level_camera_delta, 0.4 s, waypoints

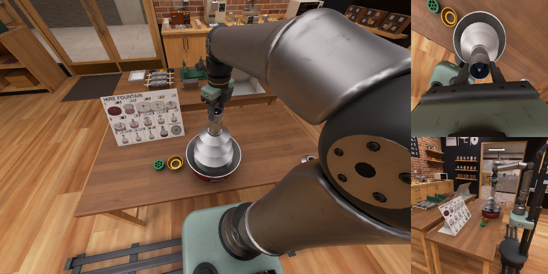R 40 340 393, 1 100 0, 68 0 73, 46. Base. Camera 710, 0 77 63, 100 0 0

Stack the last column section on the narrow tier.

R500519500500500500490 B500500500
